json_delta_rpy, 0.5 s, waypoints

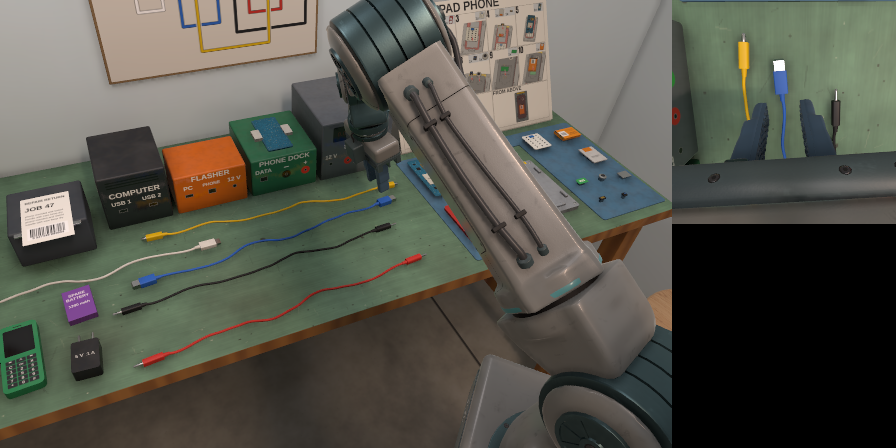R 430 -471 70, -16 -18 -97, -78 62 1, 27. Base. Camera 217 328 718, 25 -69 -68, -92 -39 5

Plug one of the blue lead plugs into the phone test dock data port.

{"arm": {"position": {"x": -12.0, "y": -14.1, "z": -24.9}, "rotation": {"roll": -0.5, "pitch": 0.0, "yaw": 0.1}}}
